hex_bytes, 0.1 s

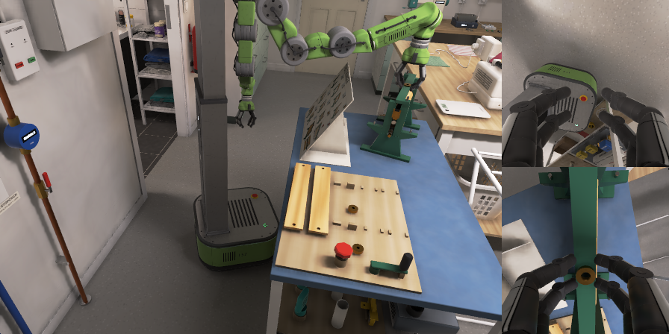R 629 478 1295, 0 100 0, 88 0 -48, 21, tips 19 -18 146, 18 19 146, -18 19 146, -18 -18 146. L -2 970 1872, -1 98 -21, 91 10 40, 40, tips 18 28 147, 18 -27 147, -18 -27 147, -18 27 147. Base. Camera 1574, 2 56 83, 100 -3 0

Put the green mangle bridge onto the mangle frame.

8017FB7FE800800800D817F37F180180081B80180081B8018007E4801800800800800800800AEB800800800800800800800800800800800800800800800
